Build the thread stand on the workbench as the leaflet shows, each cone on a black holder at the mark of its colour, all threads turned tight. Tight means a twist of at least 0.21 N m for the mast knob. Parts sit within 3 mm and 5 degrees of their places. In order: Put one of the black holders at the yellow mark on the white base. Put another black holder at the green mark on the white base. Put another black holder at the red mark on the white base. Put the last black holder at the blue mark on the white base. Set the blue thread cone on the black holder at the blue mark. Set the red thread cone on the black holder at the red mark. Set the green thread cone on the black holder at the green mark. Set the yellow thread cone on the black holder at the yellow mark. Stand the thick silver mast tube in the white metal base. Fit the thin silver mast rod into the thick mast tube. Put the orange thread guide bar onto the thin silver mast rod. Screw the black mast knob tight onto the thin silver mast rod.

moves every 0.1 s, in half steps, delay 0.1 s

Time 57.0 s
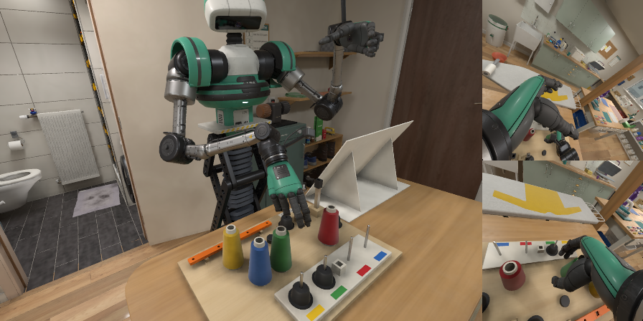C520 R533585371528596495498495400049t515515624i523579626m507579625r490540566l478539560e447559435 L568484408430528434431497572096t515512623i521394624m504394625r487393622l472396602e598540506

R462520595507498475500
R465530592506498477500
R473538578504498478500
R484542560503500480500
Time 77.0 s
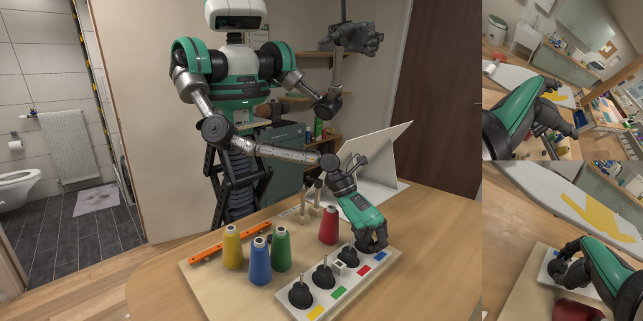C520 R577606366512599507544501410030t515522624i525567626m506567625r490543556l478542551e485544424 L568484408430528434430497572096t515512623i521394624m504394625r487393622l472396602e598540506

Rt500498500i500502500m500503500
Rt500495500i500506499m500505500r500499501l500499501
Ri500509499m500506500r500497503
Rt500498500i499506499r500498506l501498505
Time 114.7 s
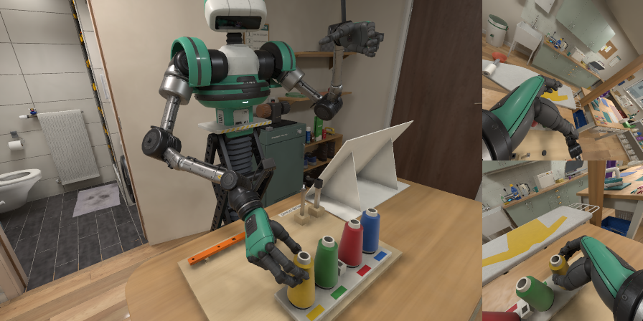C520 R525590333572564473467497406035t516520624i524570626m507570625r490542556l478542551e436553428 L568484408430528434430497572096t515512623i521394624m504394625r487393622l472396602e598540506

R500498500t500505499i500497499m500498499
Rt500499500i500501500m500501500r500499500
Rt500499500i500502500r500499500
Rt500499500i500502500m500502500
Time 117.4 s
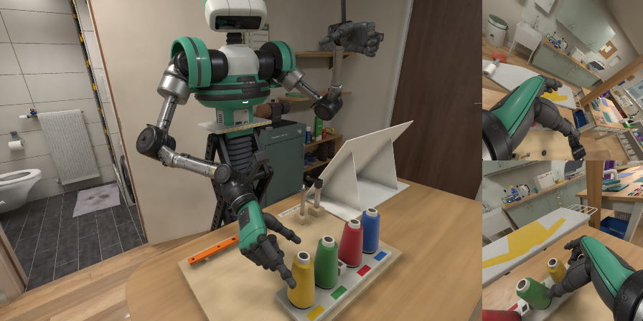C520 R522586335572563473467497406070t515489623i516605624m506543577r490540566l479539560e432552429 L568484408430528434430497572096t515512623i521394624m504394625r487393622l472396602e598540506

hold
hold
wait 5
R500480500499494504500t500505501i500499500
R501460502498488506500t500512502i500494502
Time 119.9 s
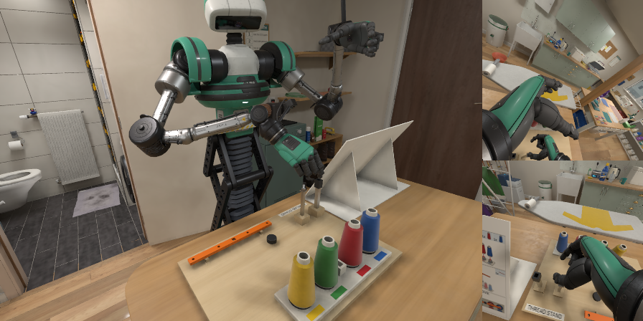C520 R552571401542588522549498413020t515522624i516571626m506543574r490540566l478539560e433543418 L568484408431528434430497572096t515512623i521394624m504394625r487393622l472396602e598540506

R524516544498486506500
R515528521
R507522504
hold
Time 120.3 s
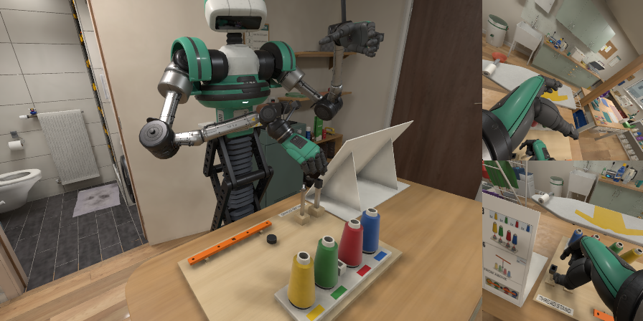C520 R556575409536590524556500417020t515522624i516571626m506543574r490540566l478539560e440546419 L568484408430528434430497572096t515512623i521394624m504394625r487393622l472396602e598540506

hold
hold
R503512503
R507522506
R509530506502500501500
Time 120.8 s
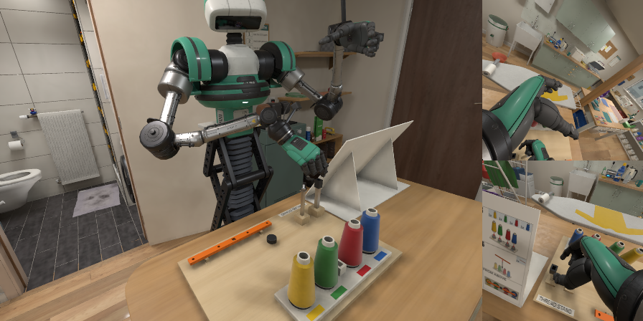C520 R556576409536590524556500417020t515522624i516571626m506543574r490540566l478539560e440547419 L568484408430528434430497572096t515512623i521394624m504394625r487393622l472396602e598540506

R509532505
R509528505
R507522506
R503514505e502500501
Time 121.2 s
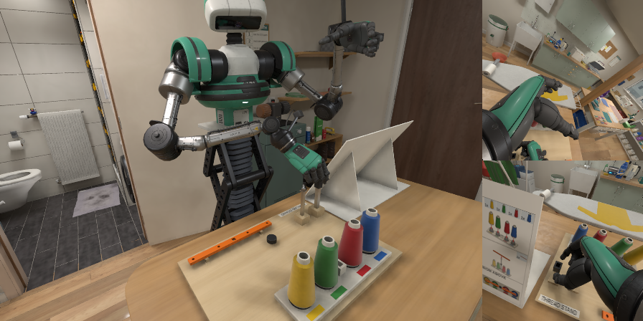C520 R558582410536590525556501417020t515522624i516571626m506543574r490540566l478539560e442549421 L568484408430528434430497572096t515512623i521394624m504394625r487393622l472396602e598540506

hold
hold
hold
R501500498t500504500i499497500
R502500499501502498500t500506500i499495500
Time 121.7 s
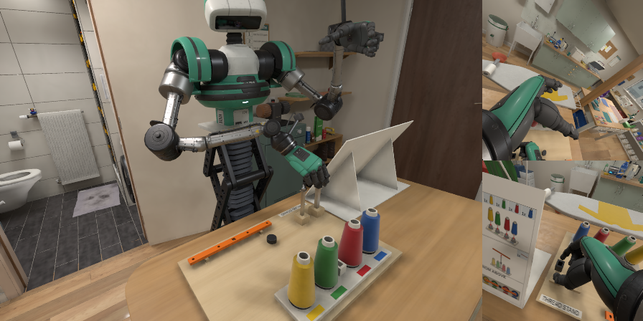C520 R559584411536590525556500417020t515522624i516571626m506543574r490540566l478539560e442549421 L568484408430528434430497572096t515512623i521394624m504394625r487393622l472396602e598540506

Ri500495500
R502500501500500500500t500505500i500494500
Rt500504500i500494500
R500500500500498500500t500504500i500494500
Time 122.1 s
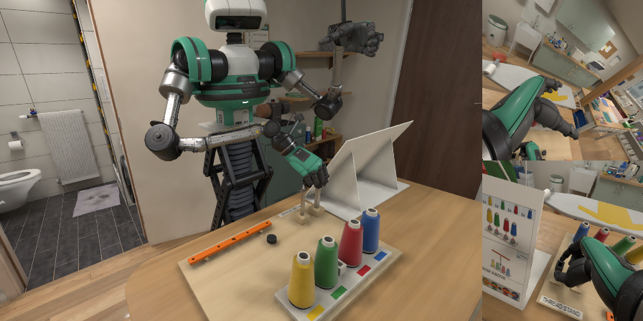C520 R559584411537590525556500417010t515529624i515565626m506543574r490540566l478539560e442549421 L568484408430528434430497572096t515512623i521394624m504394625r487393622l472396602e598540506

Rt500504500i501494500
Rt500501499i500498499
R500500500500502500500t500507498i501492497m500500499r500500499l500500499
Rt501514496i502487495m500500497r500500497l501500497
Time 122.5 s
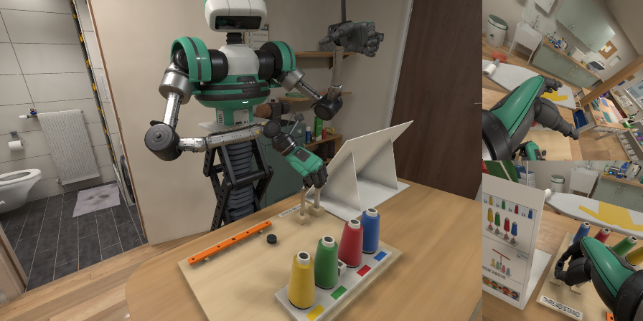C520 R559584410537590525556500417006t515531625i515561626m506543574r490540566l478539560e442549421 L568484408430528434430497572096t515512623i521394624m504394625r487393622l472396602e598540506

Rt502518494i503483494
Ri503484494m500500497r500500497l501501497
Rm500500497r500500497l501500497
Ri503483494m500500497r500500497l500500498
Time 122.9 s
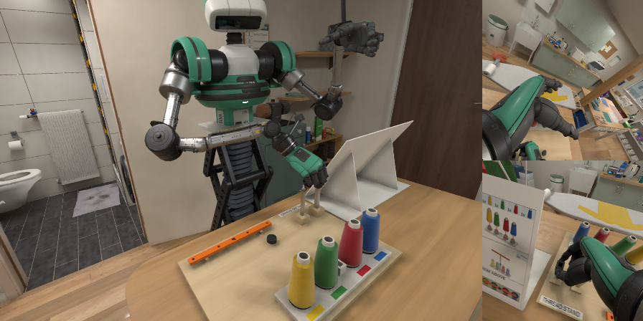C520 R559585410537590525556500417004t515533624i516560625m506543571r490540563l479539557e442549421 L568484408430528434430497572096t515512623i521394624m504394625r487393622l472396602e598540506

R500496500m500500497r500500497l500500498
R500480500
R500462500t502516495m500500497r500501497l500501498
R500446500
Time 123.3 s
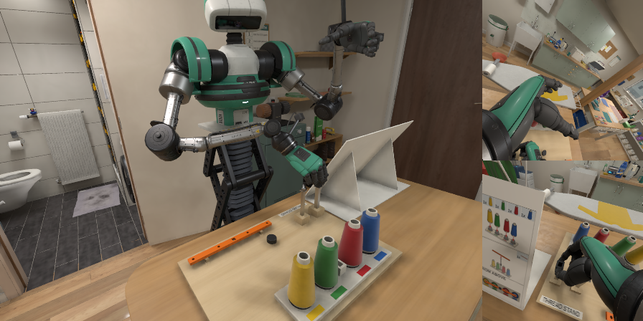C520 R559582410537590525556500417004t515533624i517560625m506544567r490540559l479540554e442549420 L568484408430528434430497572096t515512623i521394624m504394625r487393622l472396602e598540506

R499440498m500500497l500501498
R496444482r499501498
R491454463499500502500
R482474435t503516495m500501499r500501499l500501499
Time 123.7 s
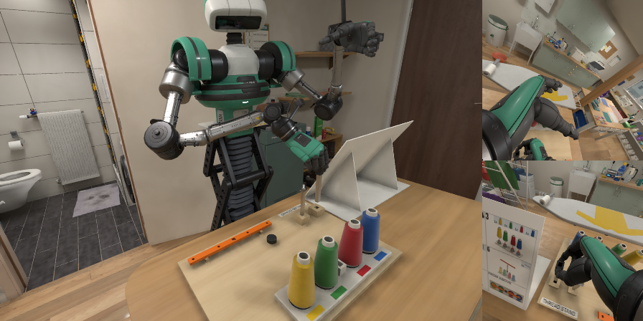C520 R559570408537590525555500417004t515533624i517560625m506544564r490541557l478541552e443545417 L568484408430528434430497572096t515512623i521394624m504394625r487393622l472396602e598540506

R476490413500502500500
R471498399500504500500
R470498395
R471498393500502500500e483468479
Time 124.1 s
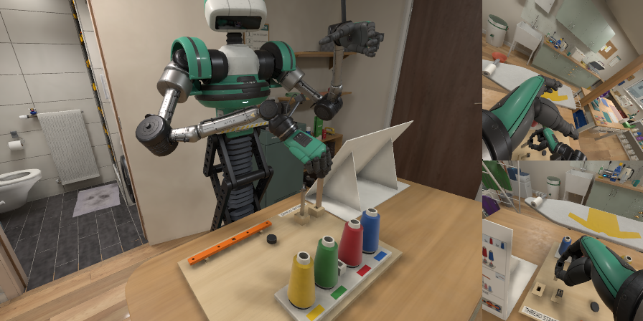C520 R553568390537590524554501416005t516533624i517560625m506545563r490542556l478542551e439540413 L568484408430528434430497572096t515512623i521394624m504394625r487393622l472396602e598540506

R471498393500502500500
R474500398500504500500
R480502406
R495506420
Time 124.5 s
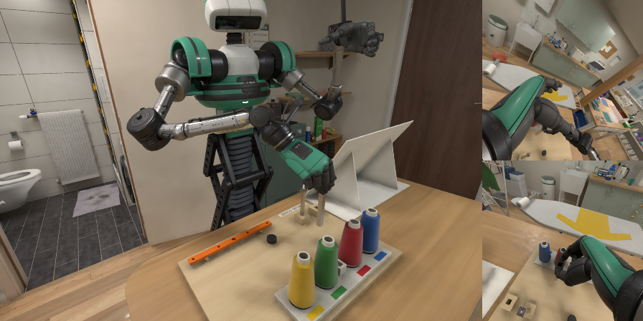C520 R547567370537590524553501415005t516533624i517560625m506545563r490542556l478542551e437536410 L568484408431528434430497572096t515512623i521394624m504394625r487393622l472396602e598540506

R509512434498502501500
R521518446
R527522451
R527520460
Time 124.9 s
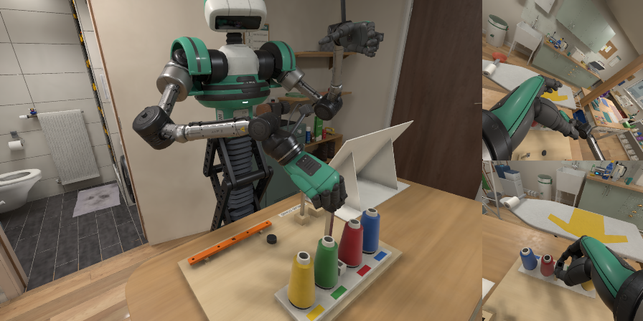C520 R549570354537590524552501415005t516533624i517560625m506545563r490542556l478542551e447534407 L568484408431528434430497572096t515512623i521394624m504394625r487393622l472396602e598540506

R523516467
R513510483
R505504495
hold
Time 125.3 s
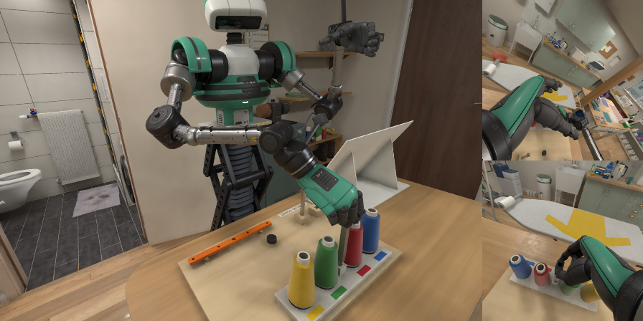C520 R552573348537590524552501415005t516533624i517560625m506545563r490542556l478542551e452534407 L569484408431528434430497572096t515512623i521394624m504394625r487393622l472396602e598540506

hold
Rt503517495r499501499
R498502499
R496506501
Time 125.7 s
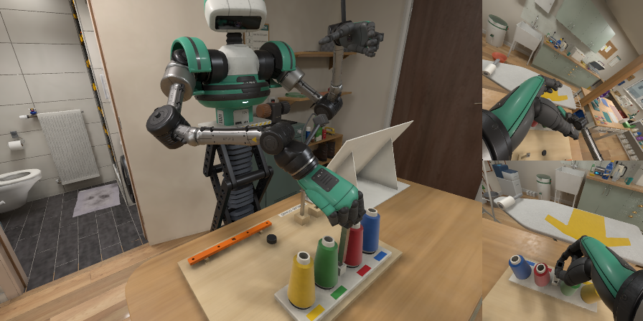C520 R552574348537590523552501415005t516533624i517560625m506545563r490543556l478542551e452534407 L568484408430528434430497572096t515512623i521394624m504394625r487393622l472396602e598540506

R496506501
R498506499
R500506500
R499506502
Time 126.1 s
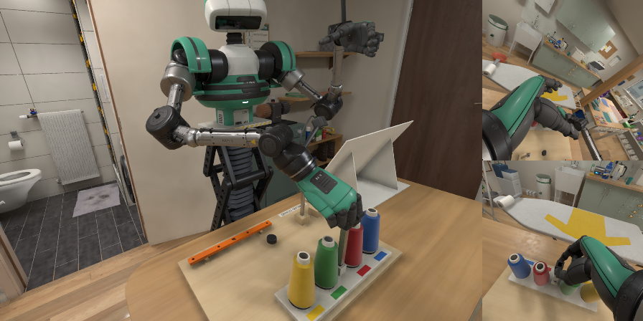C520 R552575348537590523552501415005t516533624i517560626m506545563r490543556l478542551e452535407 L568484408430528434430497572096t515512623i521394624m504394625r487393622l472396602e598540506

R499508502
R500508500
R500510500
R498510499
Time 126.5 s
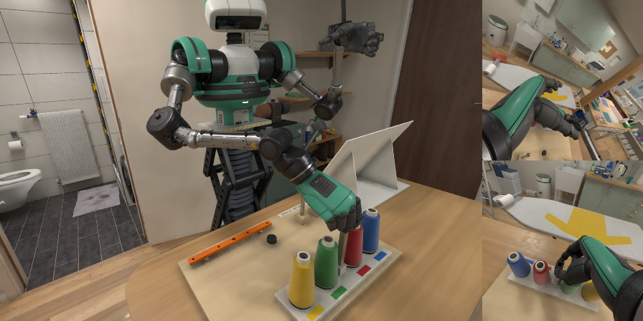C520 R552577348537590523552501415005t516533624i517560626m506545563r490543556l478542551e452535408 L568484408430528434430497572096t515512623i521394624m504394625r487393622l472396602e598540506

R500510500
R500508500
R499508502
R499510502
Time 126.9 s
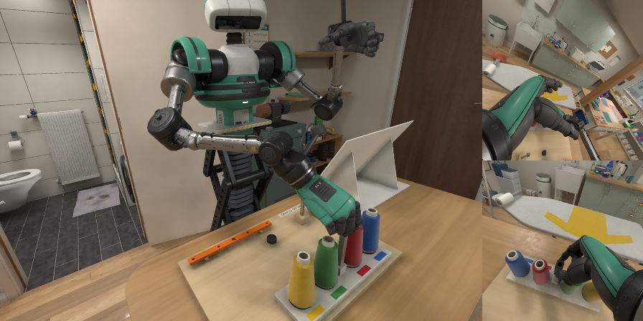C520 R552579348537590523552501415005t516533624i517560626m506545563r490543556l478542551e452536408 L568484408430528434430497572096t515512623i521394624m504394625r487393622l472396602e598540506

R500510500
R500510500
R500508500
R500498500
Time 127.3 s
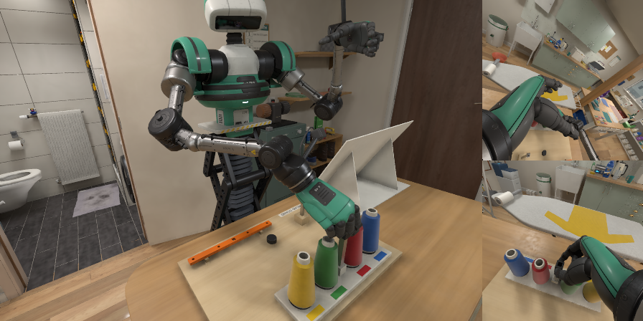C520 R552581348537590523552501415005t517533624i517560625m506545563r490543556l478542551e453536408 L568484408430528434430497572096t515512623i521394624m504394625r487393622l472396602e598540506

hold
hold
R500500500
hold
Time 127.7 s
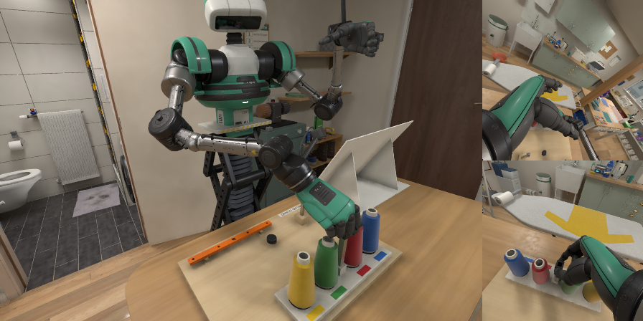C520 R552581348537590523552501415005t517533624i517560626m506545563r490543556l478542551e453536408 L568484408430528434430497572096t515512623i521394624m504394625r487393622l472396602e598540506

hold
Rt502513496i501487496
Rt501504499i500496499
Rt500499500i500501500
Rt500499500
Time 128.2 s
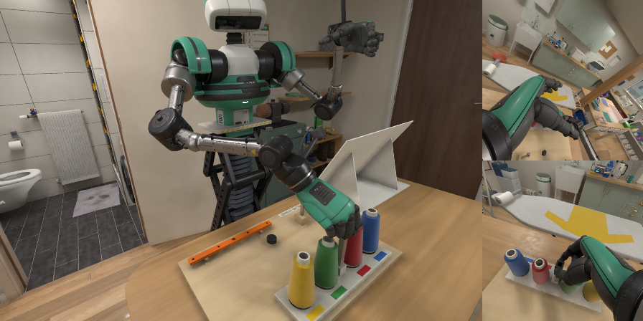C520 R552581348537590523552501415006t517532625i517561626m506545563r490543556l478542551e453536408 L568484408430528434430497572096t515512623i521394624m504394625r487393622l472396602e598540506

Rt500498500i500501500
Rt500498500i500502500
Rt500494500i500506500m500500502r500499501l500499501
Rt499495500i499506500m500499505r500499502l500500503
Rm500500506r500500505l500499504
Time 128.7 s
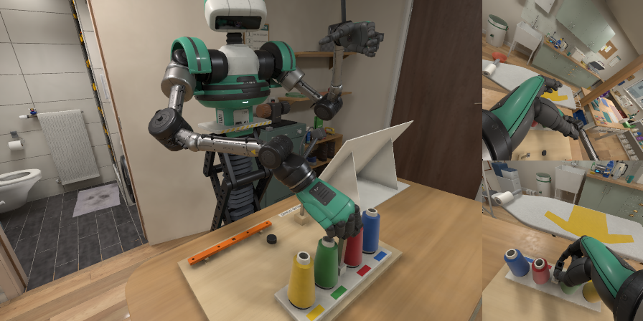C520 R552581348537590523552501415011t517528625i517565626m506545564r490542556l478542551e453536408 L568484408430528434430497572096t515512623i521394624m504394625r487393622l472396602e598540506

Rt499499500m500500506r500499504l501497504
Rt499500500m500500505r500499507l501498505
R501498502m500499504
Rm500500502
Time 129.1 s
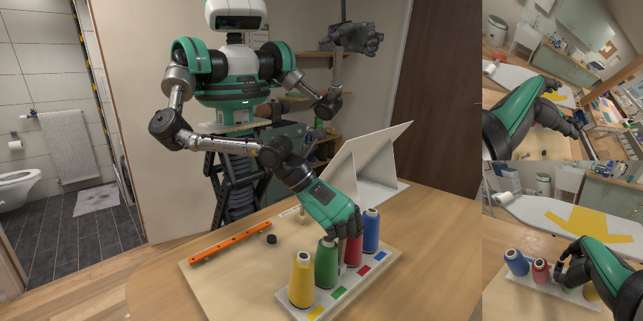C520 R552581348537590523552501415016t516525625i516569626m506544571r490541562l478539556e453536408 L568484408430528434430497572096t515512623i521394624m504394625r487393622l472396602e598540506

Rm500500502r500500502l501500502
hold
hold
R493480496
R487460494
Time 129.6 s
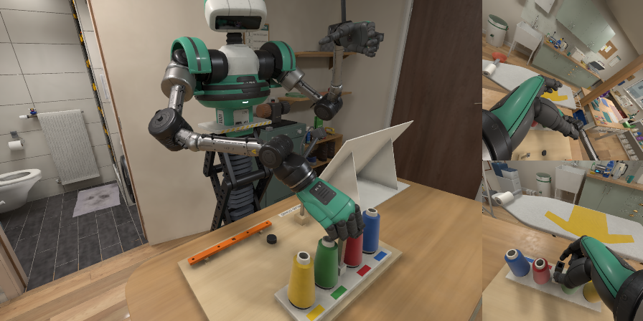C520 R552580348537590523552501415016t515525625i516569626m506543574r490541566l479539560e453536408 L568484408430528434430497572096t515512623i521394624m504394625r487393622l472396602e598540506

R480452511
R474460534
R473480569
R476502597
